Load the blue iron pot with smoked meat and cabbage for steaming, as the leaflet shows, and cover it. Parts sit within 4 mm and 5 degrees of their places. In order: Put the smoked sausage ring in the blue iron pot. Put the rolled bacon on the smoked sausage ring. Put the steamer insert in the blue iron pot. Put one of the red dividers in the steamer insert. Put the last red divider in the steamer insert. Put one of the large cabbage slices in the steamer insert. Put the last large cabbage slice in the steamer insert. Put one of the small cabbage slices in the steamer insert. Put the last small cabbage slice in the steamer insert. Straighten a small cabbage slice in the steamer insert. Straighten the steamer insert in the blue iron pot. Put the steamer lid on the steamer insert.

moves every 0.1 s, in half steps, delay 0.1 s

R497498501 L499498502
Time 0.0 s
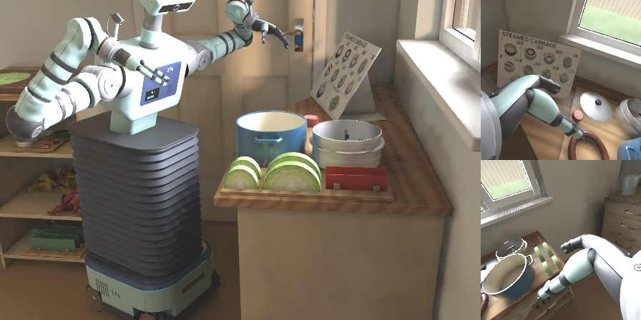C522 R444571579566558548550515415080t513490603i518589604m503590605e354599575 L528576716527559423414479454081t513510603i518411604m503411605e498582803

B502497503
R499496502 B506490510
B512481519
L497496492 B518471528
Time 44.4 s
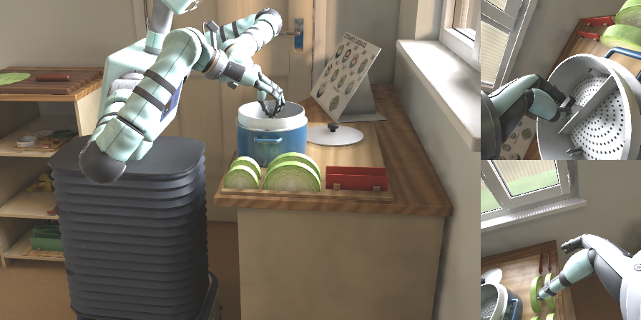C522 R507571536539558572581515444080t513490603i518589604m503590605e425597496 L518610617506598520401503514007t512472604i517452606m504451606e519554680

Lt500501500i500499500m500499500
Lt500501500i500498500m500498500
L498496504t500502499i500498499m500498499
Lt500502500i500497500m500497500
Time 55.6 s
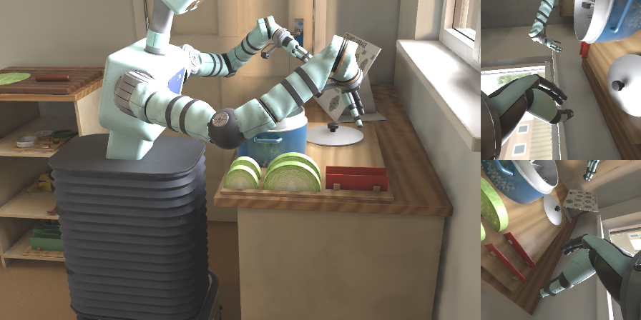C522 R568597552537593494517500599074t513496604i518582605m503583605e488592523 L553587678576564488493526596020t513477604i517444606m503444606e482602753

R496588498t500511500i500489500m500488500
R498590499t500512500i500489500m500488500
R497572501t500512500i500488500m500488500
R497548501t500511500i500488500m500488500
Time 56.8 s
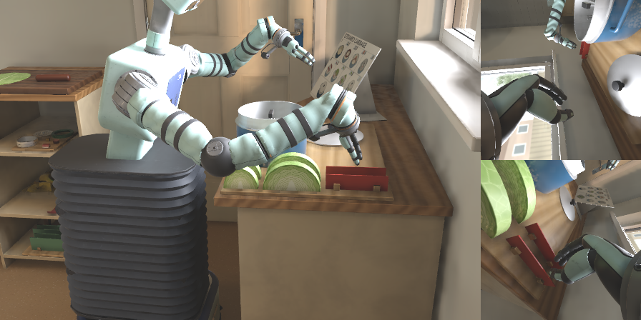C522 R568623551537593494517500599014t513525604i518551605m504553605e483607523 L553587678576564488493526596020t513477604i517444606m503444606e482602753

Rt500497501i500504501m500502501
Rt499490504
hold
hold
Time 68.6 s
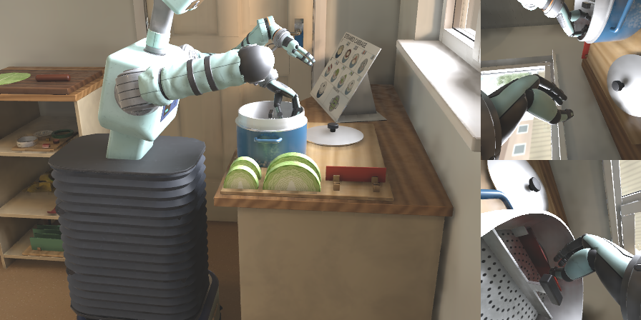C522 R530613616498592462600500495012t513527605i518552605m504552605e503561560 L553587678576564488493526596020t513477604i517444606m503444606e482602753

R498446499
R496468498
hold
R499496497
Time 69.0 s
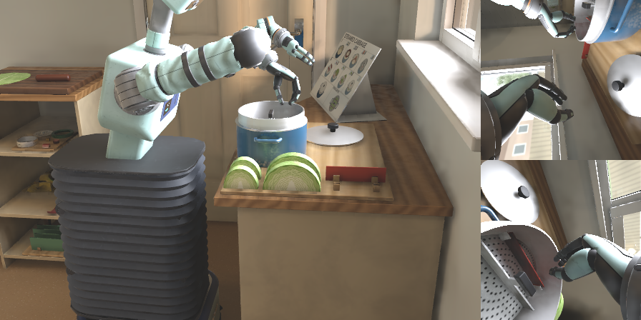C522 R529602616498592461600500495012t513527605i518552605m504552605e500553560 L553587678576564488493526596020t513477604i517444606m503444606e482602753

hold
R499498497500498500500t500499500i500501500m500501500
R502498492500494500500
R510498483500488500500
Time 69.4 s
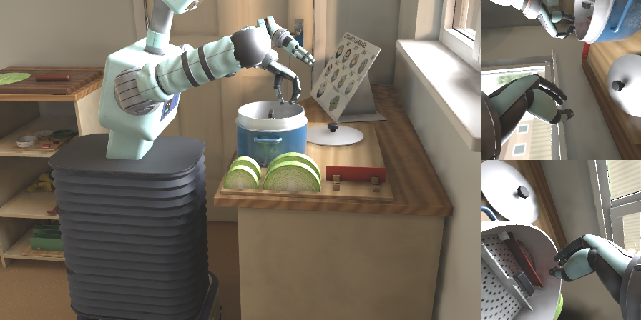C522 R530602616498592461600500496012t513527605i518552605m504552605e500553559 L553587678576564488493526596020t513477604i517444606m503444606e482602753

R520498470500478500500
R528498458502470501500
R531498451503466499500e497584430
R532498449501466498500e491586437
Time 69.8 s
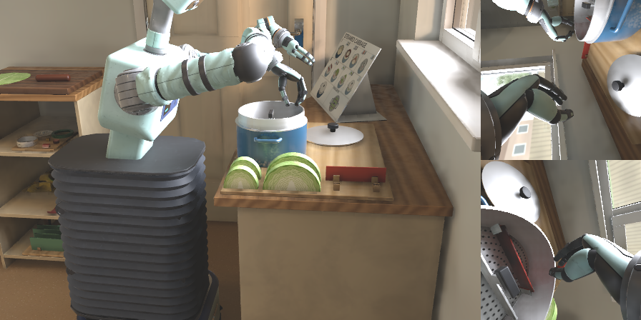C522 R535602610504592462599501512013t513526605i518553605m504552605e501562549 L553587678576564488493526596020t513477604i517444606m503444606e482602753

R534498450500464500500e485582442
R534498450500464500500e480576447
R534498450499466497500
R533498451499464497500
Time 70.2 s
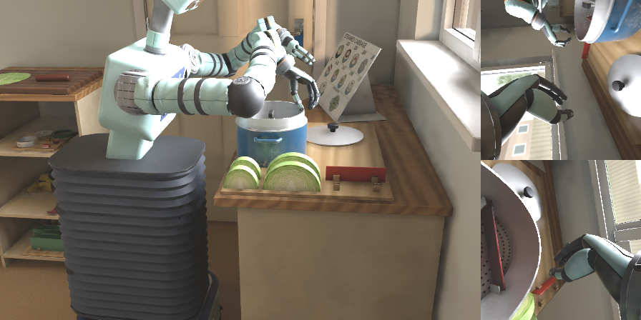C522 R544602598515593465591501541013t513526605i518553605m504552605e496582533 L553587678576564488493526596020t513477604i517444606m503444606e482602753

R533500451501464498500
R531504452500466500500
R529514456500466500500
R529522456501464498500
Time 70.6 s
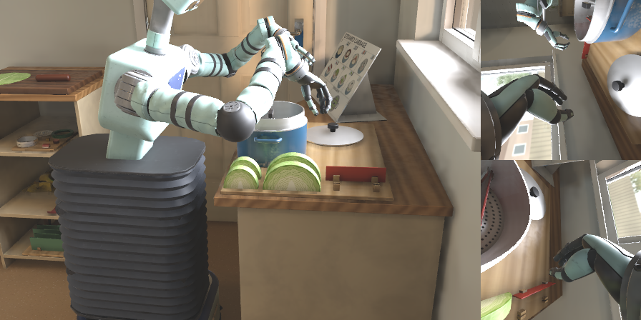C522 R552603588524593471577500563013t513526605i518553605m504552605e490591526 L553587677576564488493526596020t513477604i517444606m503444606e482602753

R528528458500464500500
R527532460500464500500
R527534460501464498500
R528532458499464497500
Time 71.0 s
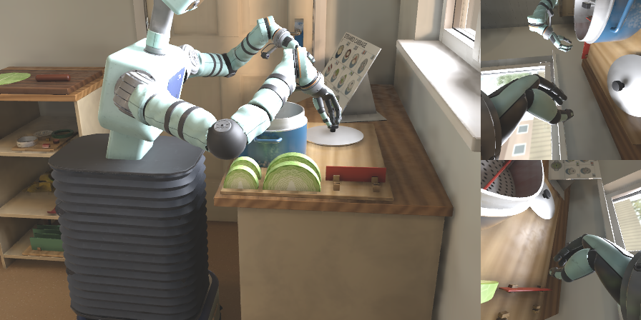C522 R558609580530593478560500580013t513526605i518553605m504552605e487598523 L553587677576564488493526596020t513477604i517444606m503444606e482602753

R527532460498464499500
R527534460500464500500
R527532460500466500500
R524528462498468499500
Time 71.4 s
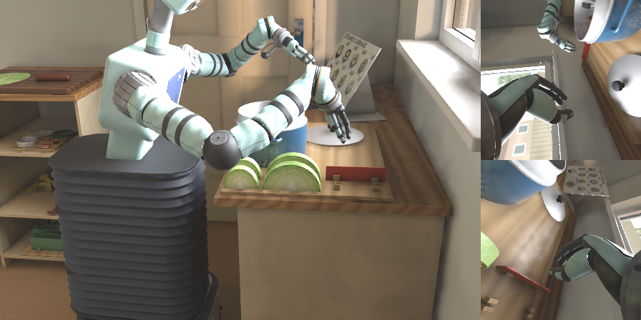C522 R565617572535593487536500593013t513526605i518553605m504552605e485604523 L553587677576564488493526596020t513477604i517444606m503444606e482602753

R517520473498476499500
R510512483499484497500
R503504493
R499500497500498500500
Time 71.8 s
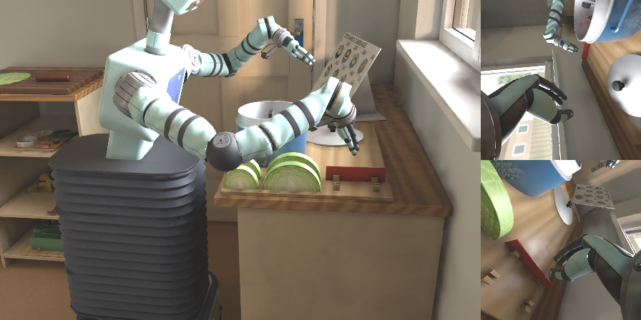C522 R569622566537593494518500598013t513526605i518553605m504552605e486605525 L553587677576564488493526596020t513477604i517444606m503444606e482602753

hold
hold
R503506499
R506518496500498500500
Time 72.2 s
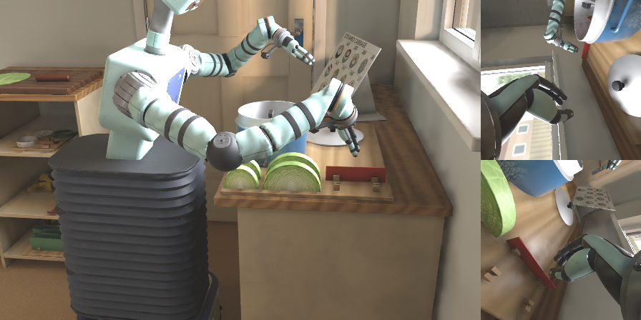C522 R569623565537593494517500599013t513526605i518553605m504552605e486605525 L553587677576564488493526596020t513477604i517444606m503444606e482602753

R504536495
R501548498
R500544500
R498532499
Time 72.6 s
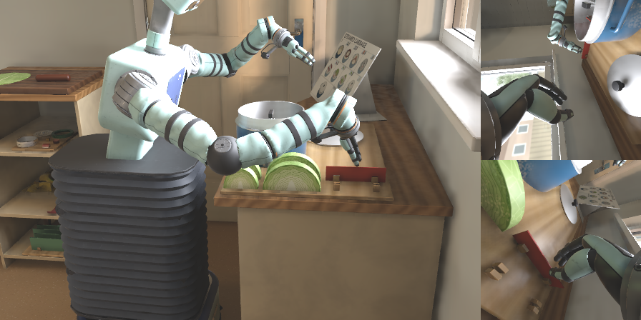C522 R571631565537593495516500599013t513526605i518553605m504552605e486609527 L553587677576564488493526596020t513477604i517444606m503444606e482602753

R497518501
R496510500
R496504498
hold
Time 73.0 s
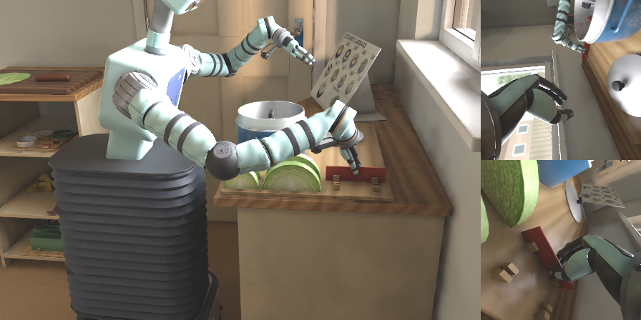C522 R571636565537593494516500599013t513526605i518553605m504552605e485612528 L553587677576564488493526596020t513477604i517444606m503444606e482602753

hold
Rt500504500i500497500m500497500
Rt500506500i500495500m500495500
Rt500506500i500495500m500495500
Rt500506500i500494500m500494500
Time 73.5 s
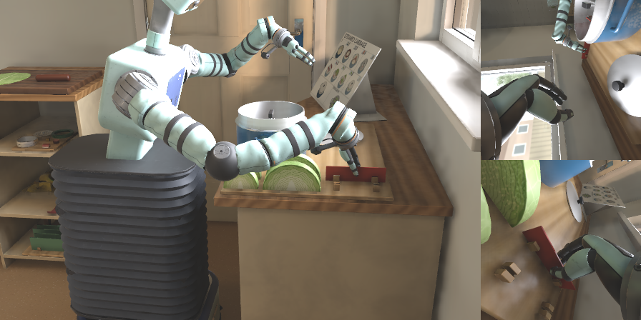C522 R571636565537593494516500599006t513530605i518549606m504549606e485612528 L553587677576564488493526596020t513477604i517444606m503444606e482602753

Rt500506500i500494500m500494500
Rt500503500m500498500
Rt501506497i499497498m500499498
R498498499t501510496i499495497m500498498
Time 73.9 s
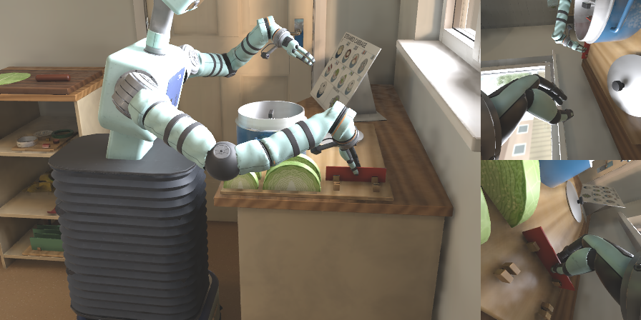C522 R571636565537593494516500599000t513533606i519545606m504546606e485612528 L553587677576564488493526596020t513477604i517444606m503444606e482602753

Rt501512495i499494497m500497498
Rm500496498
Ri499493497m500495498
hold
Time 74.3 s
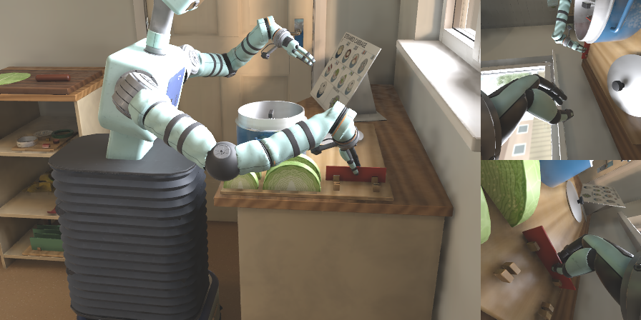C522 R571637565537593494516500599000t513535604i518546605m504546605e485612528 L553587677576564488493526596020t513477604i517444606m503444606e482602753

hold
R498492499
R498484499
R498468499
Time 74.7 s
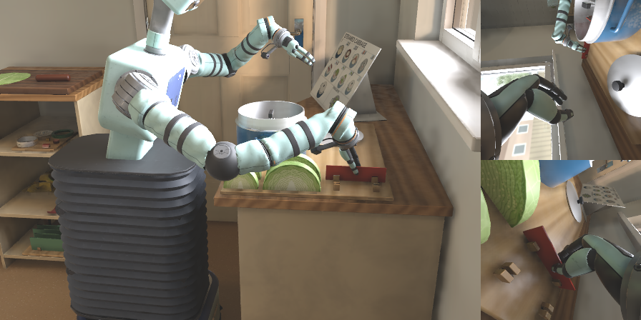C522 R571636565537593494516500599000t513534604i517545605m504546605e485612528 L553587677576564488493526596020t513477604i517444606m503444606e482602753

R496450500
R494430504500502500500
R490416507500506500500
R483416514500516500500e505468494
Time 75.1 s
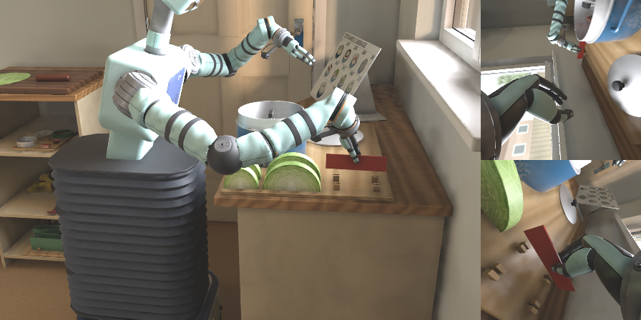C522 R571626565537593494516500599000t513534604i517545605m504545605e487607526 L553587677576564488493526596020t513477604i517444606m503444606e482602753

R472424522500526500500
R464432530500532500500
R462436531500534500500
R463438534502536501500
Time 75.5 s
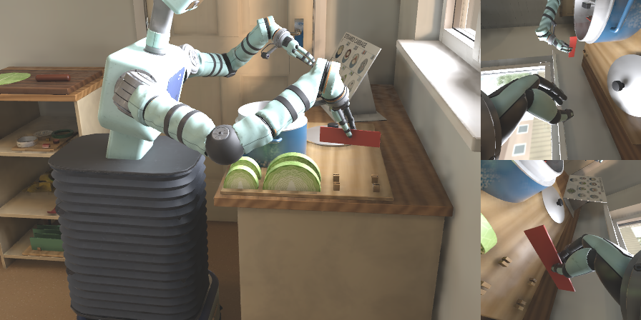C522 R564608571535593486537501593000t513534604i517545605m504545605e486597522 L553587677576564488493526596020t513477604i517444606m503444606e482602753

R463440534502536501500
R460446535502536501500
R457452537502536501500
R450468541500536500500
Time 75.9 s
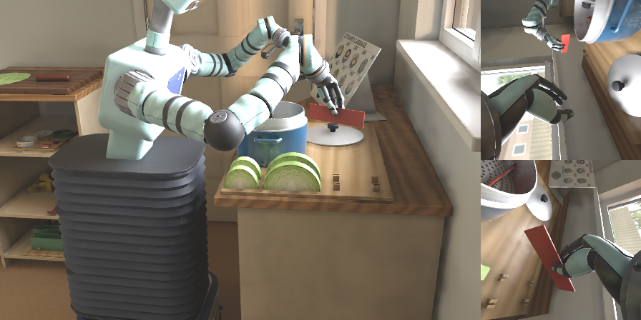C522 R557598577530593478558500581000t513534604i517545605m504545605e486590521 L553587677576564488493526596020t513477604i517444606m503444606e482602753

R446484546500536500500
R444492549502536501500
R444496551502534501500
R442496550501534503500
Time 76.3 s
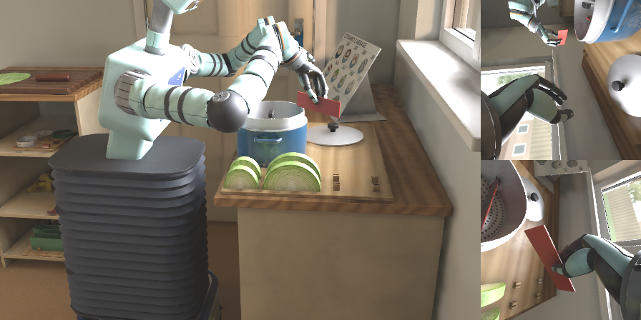C522 R546594587524593470578500562000t513534604i517545605m504545605e489579523 L553587677576564488493526596020t513477604i517444606m503444606e482602753

R442498550501536503500e525448542
R442500550502538501500
R442502550502536501500
R442502550502536501500
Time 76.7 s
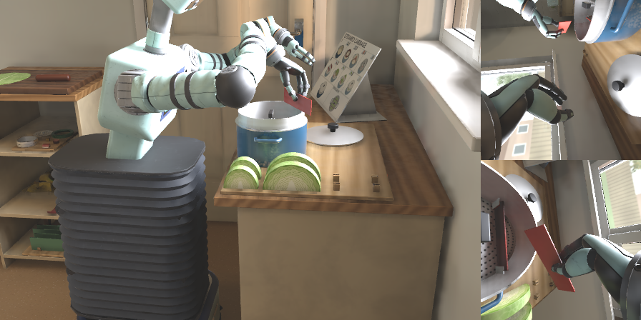C522 R534594598515593466592500539000t513534604i517545605m504545605e493567532 L553587677576564488493526596020t513477604i517444606m503444606e482602753

R442502550502538501500
R443502549502538501500
R443504549502536501500
R443504547500536500500
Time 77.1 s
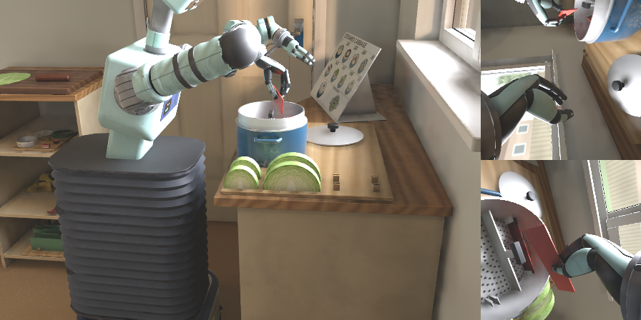C522 R521596609505593463599500512000t513534604i517545605m504545605e495548547 L553587678576564488493526596020t513477604i517444606m503444606e482602753

R447502544500534500500e487446586
R458500534502526501500
R473500521502516501500
R486498507
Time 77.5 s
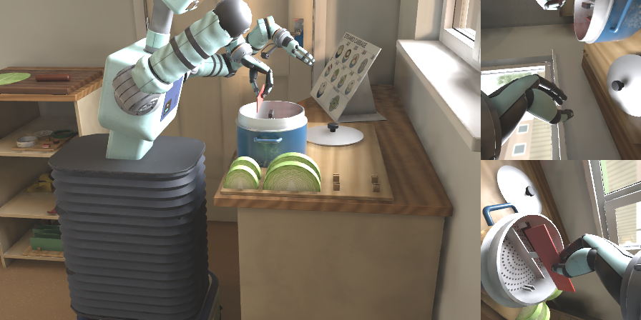C522 R510597618496593463599499488000t513534604i517545605m504545605e492535565 L553587678576564488493526596020t513477604i517444606m503444606e482602753

hold
hold
R498496499
Rt500510497
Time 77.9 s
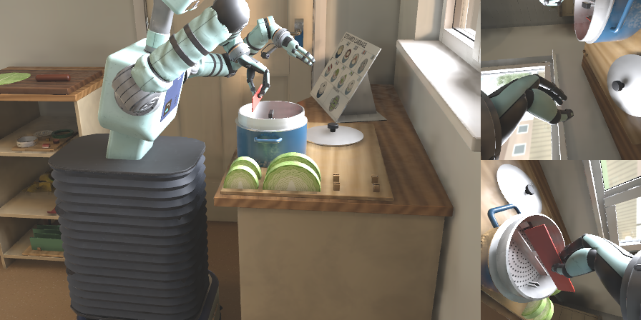C522 R509597620495593463599500485000t513534604i517545605m504545605e491533568 L553587677576564488493526596020t513477604i517444606m503444606e482602753

R497500501500496500500
R496506500500494500500
R496518498500492500500
R496530498498492499500
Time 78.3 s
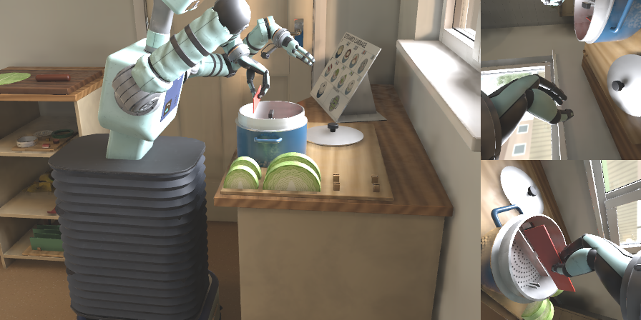C522 R508598620496593463599500488000t512534605i517545605m504545605e491534568 L553587678576564488493526596020t513477604i517444606m503444606e482602753

R496538498
R496540498e522534505
R494536499
R492530498
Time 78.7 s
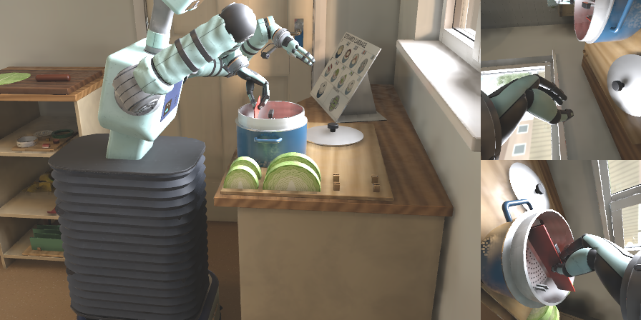C522 R508607620497592462600499491000t512534605i517545605m504545605e495539569 L553587678576564488493526596020t513477604i517444606m503444606e482602753

R492520498
R494512499
hold
R496500498
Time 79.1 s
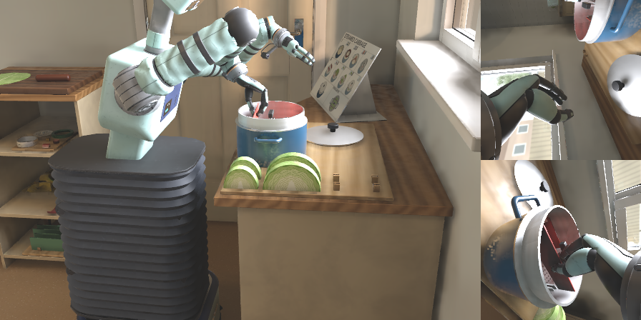C522 R507612620497593462600499491000t512534605i517545605m504545605e497542571 L553587678576564488493526596020t513477604i517444606m503444606e482602753

hold
hold
hold
R496500498502502501500
R496504498
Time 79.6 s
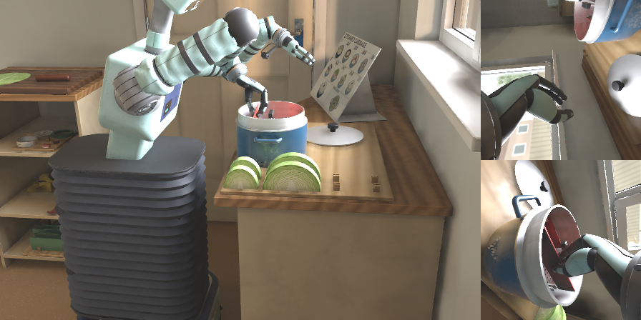C522 R507612620497593462600499491000t512534605i517545605m504545605e497542571 L553587678576564488493526596020t513477604i517444606m503444606e482602753

R497506497500502500500
R499508497
R498510499
R496508498
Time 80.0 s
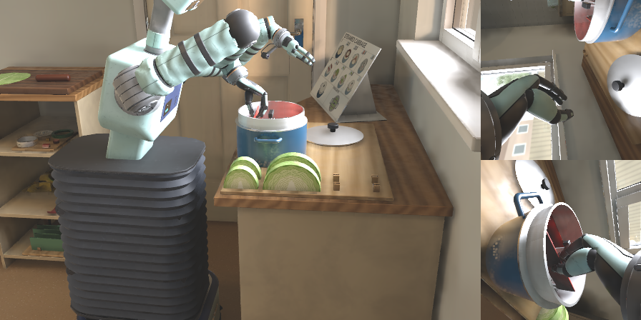C522 R507614620496593463599500489000t512534605i517545605m504545605e497543571 L553587678576564488493526596020t513477604i517444606m503444606e482602753

R496506498
hold
hold
hold
R498502499
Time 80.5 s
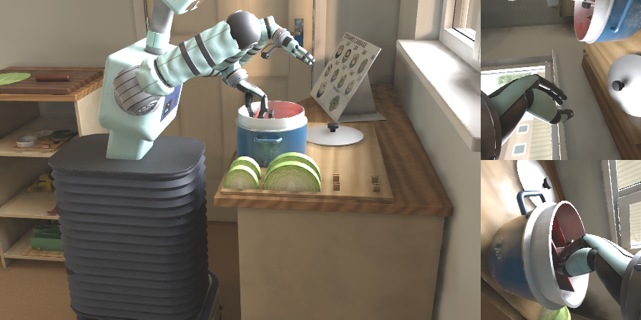C522 R507616620496593463599500489000t512534605i517545605m504545605e498544572 L553587678576564488493526596020t513477604i517444606m503444606e482602753

R498508499
R496514498
R496520498e512526503
R496520498
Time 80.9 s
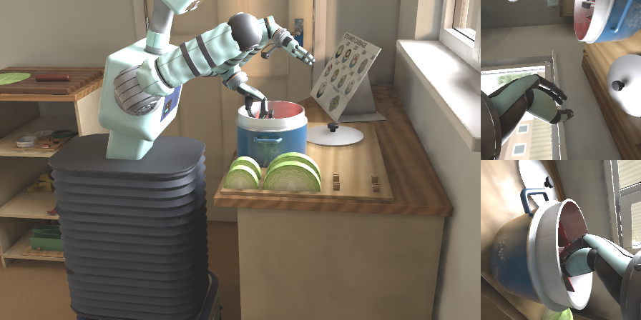C522 R507619620496593463599500489000t512534605i517545605m504545605e498545572 L553587678576564488493526596020t513477604i517444606m503444606e482602753

R496518498
R496512498
R498506499
hold
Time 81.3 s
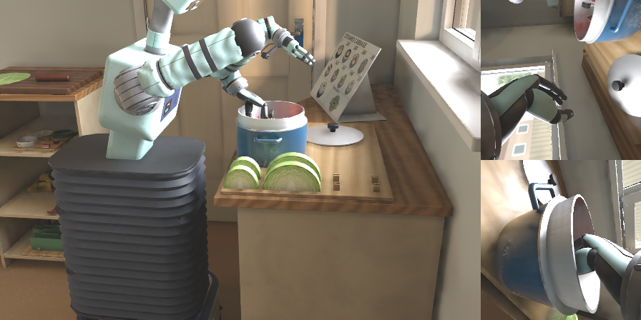C522 R507623620496593463599500489000t512534605i517546605m504545605e500549573 L553587678576564488493526596020t513477604i517444606m503444606e482602753

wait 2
Rt500505498i500497499m500498499
Rt500501500i500499500m500499500
Rt500499500i500501500m500501500
Rt500499500i500502500m500502500
Rt500498500i500502500m500503500
Rt500497500i500503500m500503500
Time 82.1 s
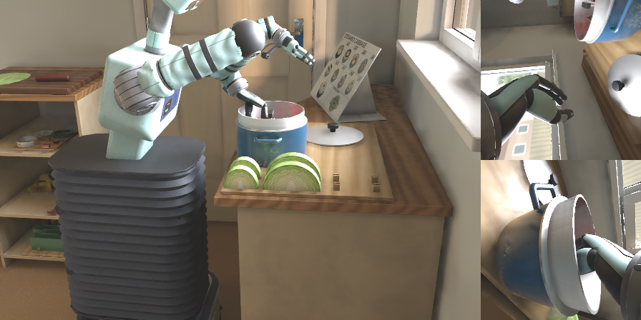C522 R507623620496593463599500489002t512533605i518547605m503547606e500549573 L553587678576564488493526596020t513477604i517444606m503444606e482602753

Rt500494500i500505500m500504500
Ri500503500
hold
hold
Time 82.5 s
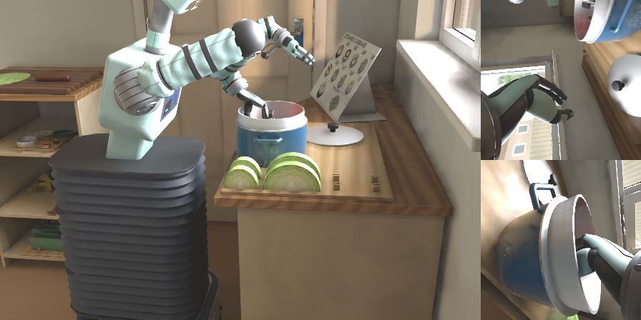C522 R507623620496593463599500489011t512528605i518552605m503551606e500549573 L553587678576564488493526596020t513477604i517444606m503444606e482602753

hold
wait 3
R496492498
R496484498
R495470498
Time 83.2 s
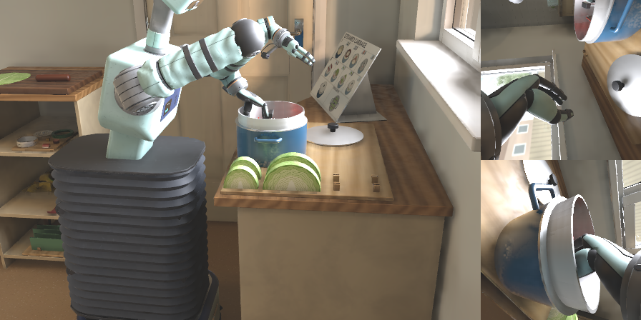C522 R507622620496593463599500489013t512526605i518552605m503552606e500549573 L553587678576564488493526596020t513477604i517444606m503444606e482602753

R495454498
R495436498e482466485
R496424498e478460481
R496430498e480466480
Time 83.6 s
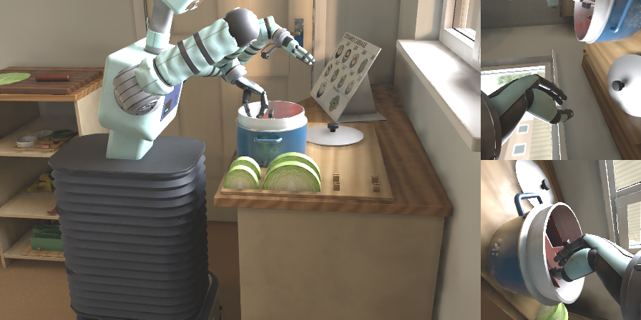C522 R506611620496593463599500489013t512526605i518552605m503552606e497542571 L553587678576564488493526596020t513477604i517444606m503444606e482602753

R496444498
R498468499
hold
hold
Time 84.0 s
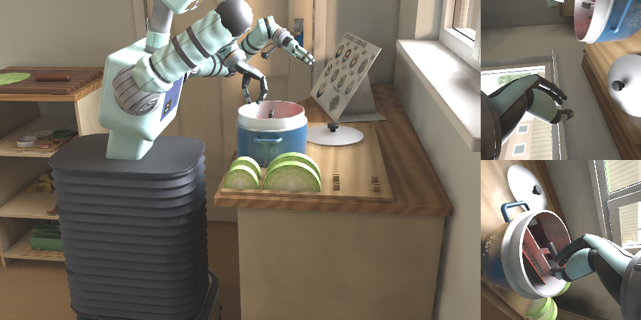C522 R506602620496593463599500489013t512526605i518552605m503552606e493536569 L553587678576564488493526596020t513477604i517444606m503444606e482602753

hold
hold
hold
R497498497
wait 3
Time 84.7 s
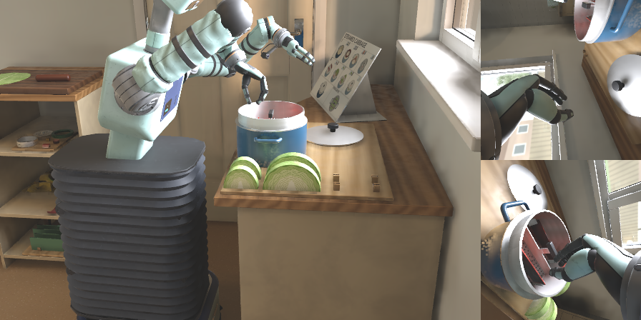C522 R506602620496593463599500489013t512526605i518552605m503552606e493536568 L553587678576564488493526596020t513477604i517444606m503444606e482602753

R502498490503496499500t501496500i500504500m500504500
R505498480506490501500t501491500i500510500m500510500
R509498467508480502500t500489500i500512500m500512500
R515496456511474501500
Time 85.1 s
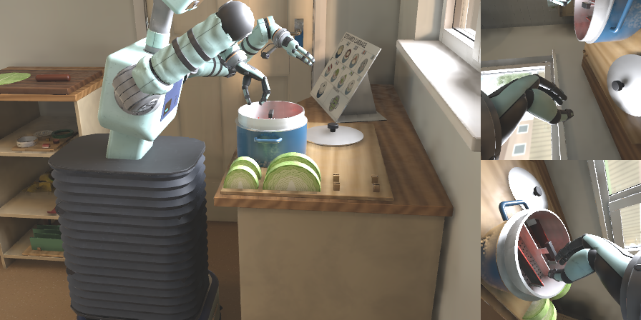C522 R508602616499594466600501498029t513519605i518560606m503560606e494540560 L553587678576564488493526596020t513477604i517444606m503444606e482602753

R518496451513470501500i500504500
R520498447514468502500
R520498447514468502500e488600387
R520498447513468501500
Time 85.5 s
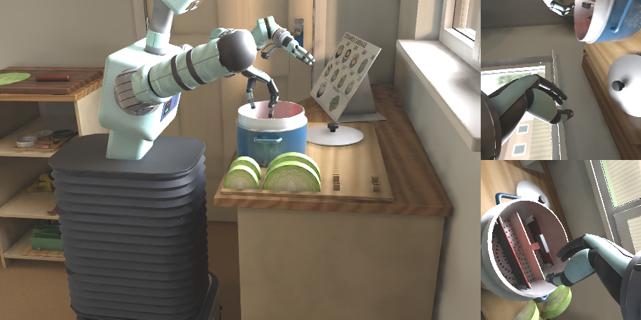C522 R512602607504597475598501519037t512515605i518564606m503564606e494551542 L553587677576564488493526596020t513477604i517444606m503444606e482602753

R520498446512470503500
R520498446513470506500
R520498447513468506500
R521498448513468506500
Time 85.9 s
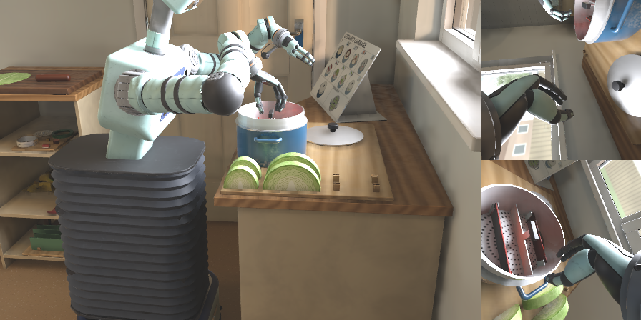C522 R517602596505599486591501541037t512515605i518564606m503564606e486570521 L553587677576564488493526596020t513477604i517444606m503444606e482602753

R521498450511468505500
R521500450511470505500
R520506452510470507500e463548474
R520510452509468509500
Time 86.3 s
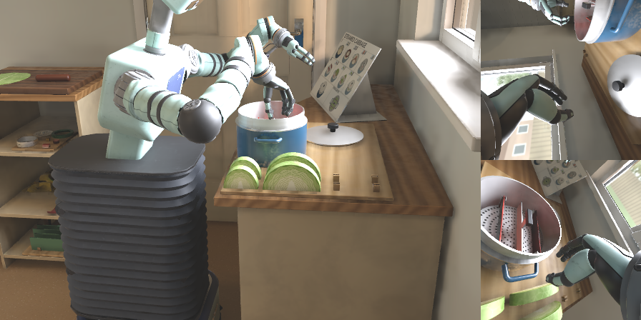C522 R522602585503600496579500562037t512515605i518564606m503564606e474582510 L553587677576564488493526596020t513477604i517444606m503444606e482602753

R521514455508468510500
R521516455507470510500
R521518455507470508500
R521518455507468510500
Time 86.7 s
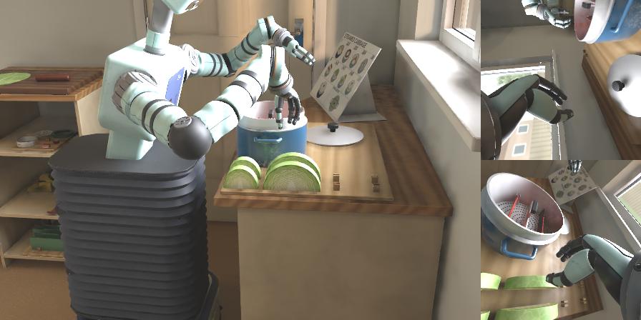C522 R527606575495600503562501579037t512515605i518564606m503564606e469590507 L553587677576564488493526596020t513477604i517444606m503444606e482602753

R520518456506468511500
R520518456506470511500
R520520456504470511500
R520518456504468511500
